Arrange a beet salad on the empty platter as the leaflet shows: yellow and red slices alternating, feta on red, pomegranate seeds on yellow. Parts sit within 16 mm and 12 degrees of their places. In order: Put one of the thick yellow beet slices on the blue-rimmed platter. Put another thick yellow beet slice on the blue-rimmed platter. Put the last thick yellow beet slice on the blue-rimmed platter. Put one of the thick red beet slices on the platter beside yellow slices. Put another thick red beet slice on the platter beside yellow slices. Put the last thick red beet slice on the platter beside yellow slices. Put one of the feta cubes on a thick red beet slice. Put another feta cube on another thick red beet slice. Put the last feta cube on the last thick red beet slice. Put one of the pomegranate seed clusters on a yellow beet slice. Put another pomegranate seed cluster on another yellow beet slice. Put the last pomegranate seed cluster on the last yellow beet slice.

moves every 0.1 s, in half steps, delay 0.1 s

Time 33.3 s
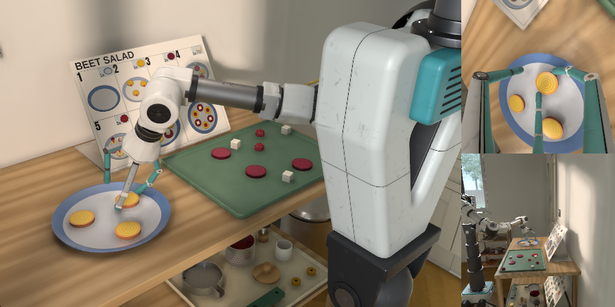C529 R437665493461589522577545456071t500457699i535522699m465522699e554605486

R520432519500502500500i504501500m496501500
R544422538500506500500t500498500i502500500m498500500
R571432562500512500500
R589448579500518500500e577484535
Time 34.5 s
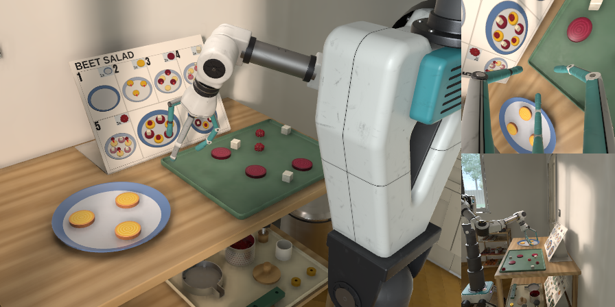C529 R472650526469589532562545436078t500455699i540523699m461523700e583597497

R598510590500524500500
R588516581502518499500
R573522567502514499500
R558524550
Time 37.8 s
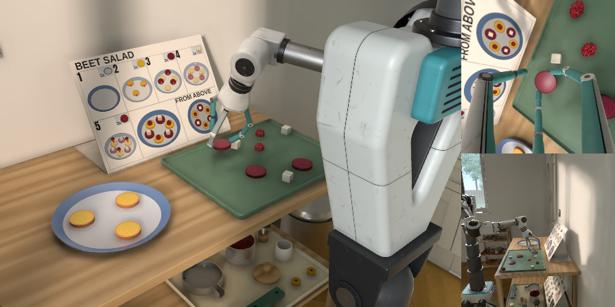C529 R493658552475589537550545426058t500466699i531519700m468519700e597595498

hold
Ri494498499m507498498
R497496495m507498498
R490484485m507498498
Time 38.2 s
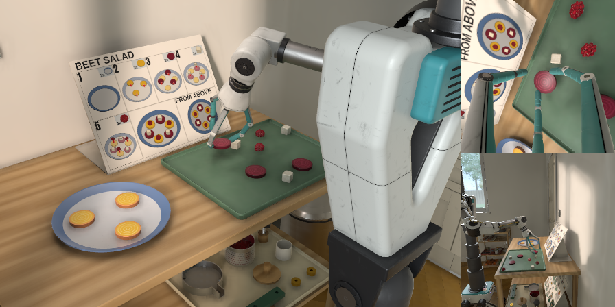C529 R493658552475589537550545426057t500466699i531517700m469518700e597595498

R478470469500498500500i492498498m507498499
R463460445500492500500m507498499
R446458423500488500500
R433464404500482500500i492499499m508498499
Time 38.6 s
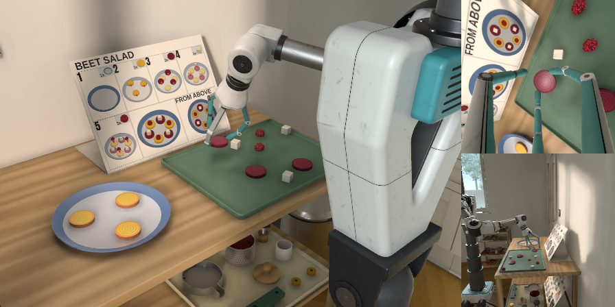C529 R490655548474589537551545427056t500466699i531517700m469517699e595594499

R422472392500480500500
R418480385500476500500m509499499
R416486382500474500500
R416492382500470500500i491499498m509499499
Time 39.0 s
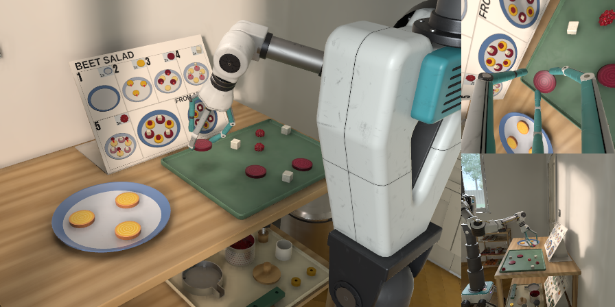C529 R479650533471589534558545432056t500466699i531517700m469517699e588596498

R416494382500468500500
R416498382500468500500i490499498m510498499
R415496380500468500500
R415498380500468500500e430520477
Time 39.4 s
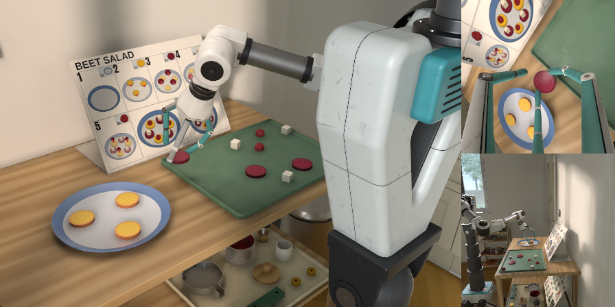C529 R465649514466589529569545443056t500466699i530517699m469517700e578598497

R416496382500466500500
R416498382500466500500m511499498
R416496382500468500500
R415498380500470500500i490500499
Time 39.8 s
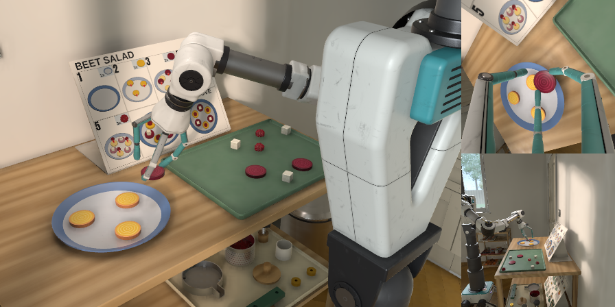C529 R451650495461589522578545456056t500466699i530517699m469517700e566601493

R416502382500472500500i489500499m511498498
R417510383498474501500
R420520389499476503500m511498498
R429534400499480503500i489498498m512498498
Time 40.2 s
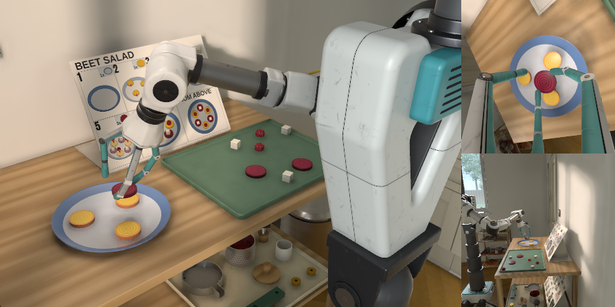C529 R438650477458590516584545469056t500466699i531518700m470517700e553602488

R440546417500486500500i488497498
R457556439
R473558460500496500500
R487552477
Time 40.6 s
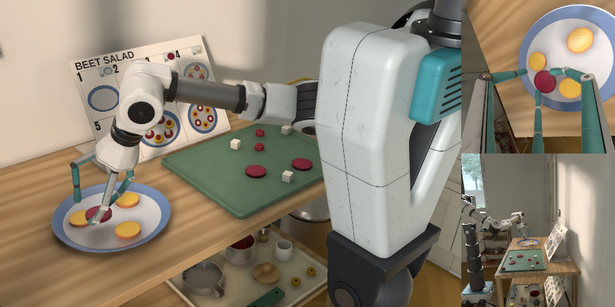C529 R427657463457590512586544476056t500466699i530518700m470517700e543604481

R496542489i488497498
R499530494m513498497
R500518496t500497500i490498498m510499497
Rt500491500i496502498m504503498
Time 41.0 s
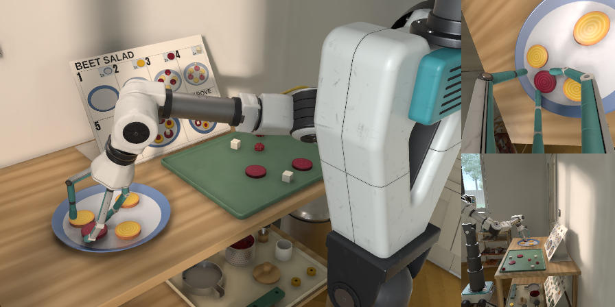C529 R426665460457590511586545477056t500466699i530518700m470517700e543607478

R499500498i497503498m502504498
Rt500495500i498503498m502503499
Ri499502499m501502499
R501496497i500501500m500501500
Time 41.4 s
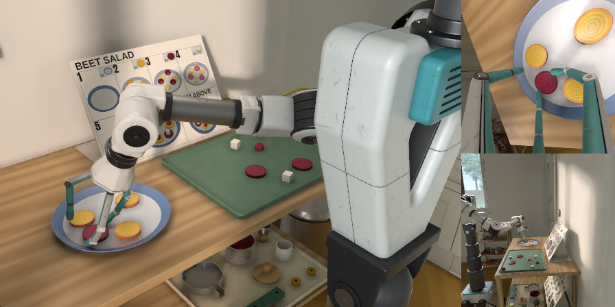C529 R426666460457589511586545477065t500458699i531520698m468521698e543607478

Ri501501500m499500500
Ri502501501m499500501
Rm498500501
R499494498i503500501m497500501
R501478497i504499501m497499501
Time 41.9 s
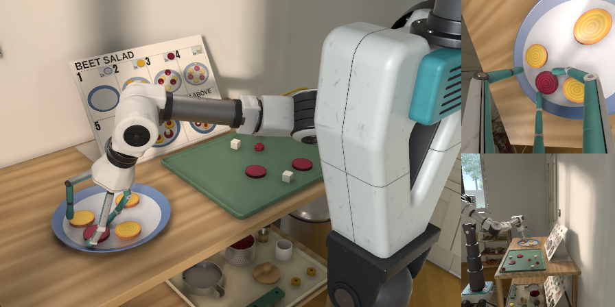C529 R426665460457589511586545477069t500457699i534522699m466522699e543607478

R504456500t500498500i504500500m496500500
R523434512500502500500t500497500i503501500m496501500e514486522
R546426529500506500500
R575434550500512500500
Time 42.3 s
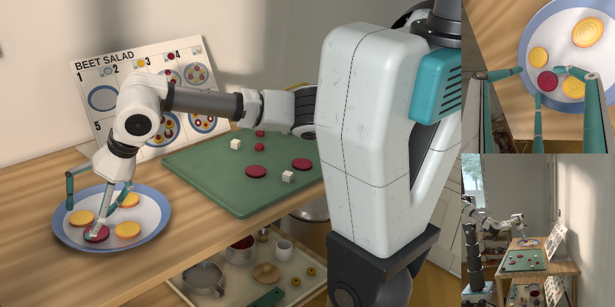C529 R427659461456589511586545477076t500455699i538522699m461522699e543605479

R597450563500518500500
R611466573499524498500
R615480576499526498500
R616488578501530497500
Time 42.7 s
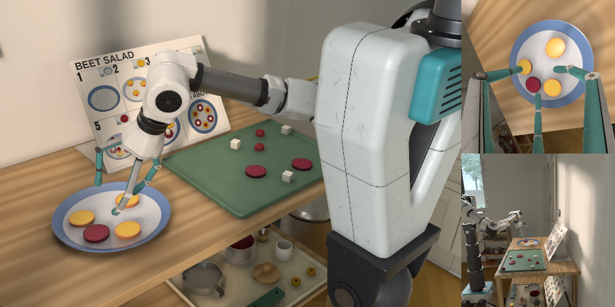C529 R442651472458589515583545468077t500455699i539522699m461523699e554604487

R618494577501532497500
R619496578501534497500
R619498578499534498500
R619496578499536498500
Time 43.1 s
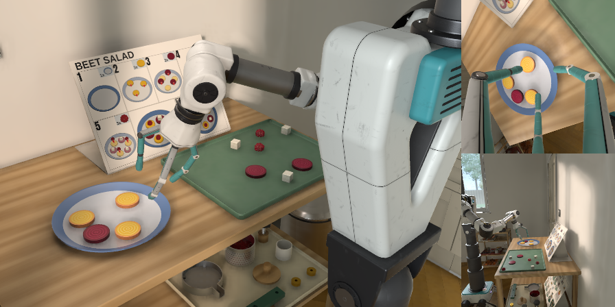C529 R461650485461590522577545454077t500455699i539522699m461523699e571603492

R618498577498536496500
R616496578499536498500
R616498578501536497500
R617498579501534497500
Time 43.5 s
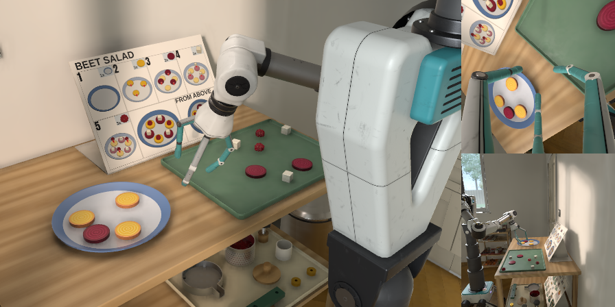C529 R480650498467590528567544439077t500455699i539522699m461523699e588601495

R619502578501532497500
R617504579499530498500
R616508578499528498500
R609512573499524498500
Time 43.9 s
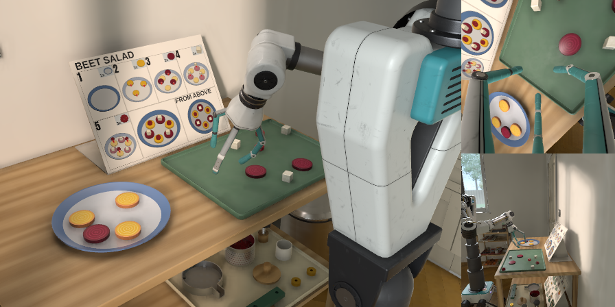C529 R499651512473590533555543429077t500455699i539522699m461523699e605597496

R598516565499520498500
R579520552
R561522540502508499500
R538516523
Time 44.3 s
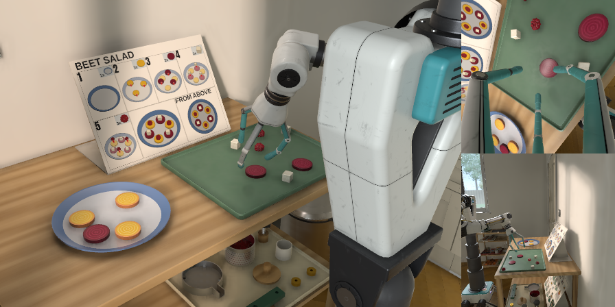C529 R515654522477591535548542423077t500455699i539522699m461523699e619591494

R519508510
hold
hold
hold
